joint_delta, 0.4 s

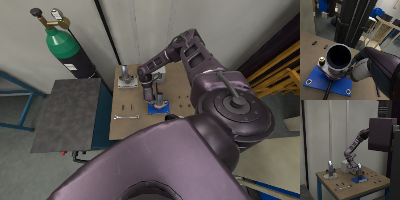R joints 72 37 -125 80 121 -68 -105, 321 -205 95, -22 -26 -94, -76 65 0, 6, tips 13 26 105, 13 52 105, 5 37 63, -8 34 55, -18 33 50. Torso joints 898. Base. Head -32 66. Camera 100 -37 736, 35 -21 -91, -53 -85 0

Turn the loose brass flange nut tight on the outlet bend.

R499492500538486524543499t500500500i500500500r500500500l500500500 B500500500 E501500
